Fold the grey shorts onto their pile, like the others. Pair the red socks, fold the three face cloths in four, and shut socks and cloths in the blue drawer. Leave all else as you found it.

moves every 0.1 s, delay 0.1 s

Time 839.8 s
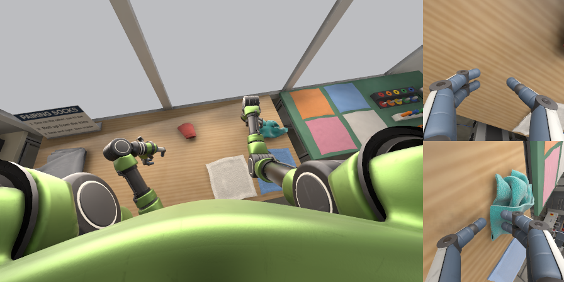C566 R574707373566574485572432484021t500481644i512518646m488519646e551648293 L425682309500600500584500553045t500532645i512469646m488469646e451654229 E495566

R510502524499504498500t500499501i500500501m500499501
R515501520499504498500t500502500i500498500m500498500
R518502516499504499500t500498501i500502501m500501501
R520501514500504499500
R520501508
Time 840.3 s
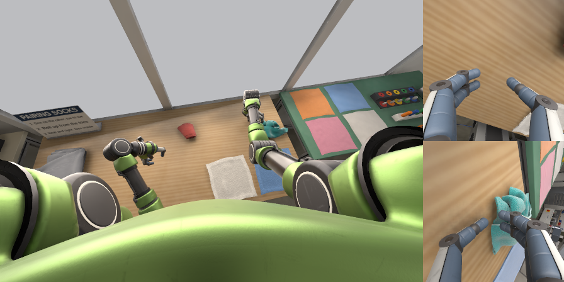C566 R579708381568571481569430481018t500482645i512517646m488518646e552643303 L425682309500600500585500553045t500532645i512469646m488469646e451654229 E495566

R519500502
R516500497
R514499495
R512499495
R511500495
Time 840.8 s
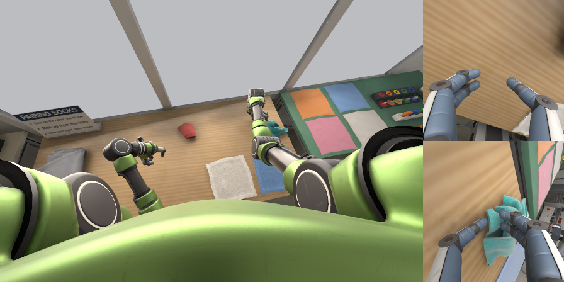C566 R586708383567571479568430480021t500481645i512518647m488518647e555641306 L425682308500600500584500553045t500532645i512469646m488469646e451654229 E495566

R508500497
hold
hold
hold
hold
